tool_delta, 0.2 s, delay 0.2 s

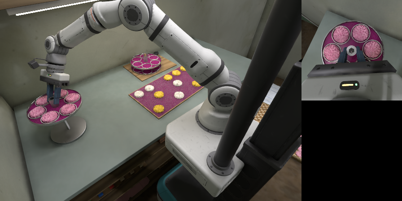R -430 467 542, -22 85 -48, -91 -1 40, 27. Base. Camera 1469, -3 67 74, 100 4 0

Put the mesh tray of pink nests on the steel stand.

R474502538502501496473
